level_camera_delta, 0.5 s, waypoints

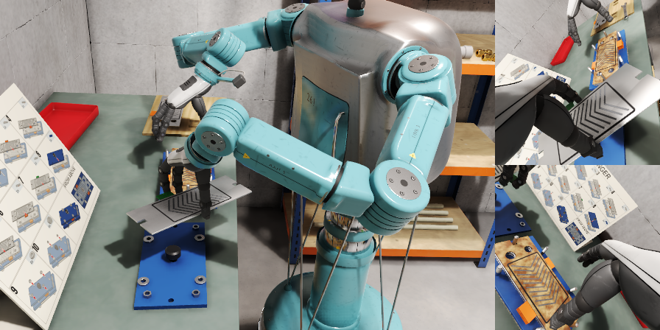R -126 508 1053, -1 100 0, -92 -1 -39, 96, tips 15 -12 123, 21 106 124, 4 106 125. L -87 512 779, -2 100 2, 69 3 -72, 83, tips 15 6 125, 23 -85 126, 6 -101 125. Base. Camera 635, 2 49 87, 100 -5 0

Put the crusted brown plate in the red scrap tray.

R520522479500517501500t500500500i500500500m500499500 L502502490499505500485t500483502i500508499m500509501 B500500500
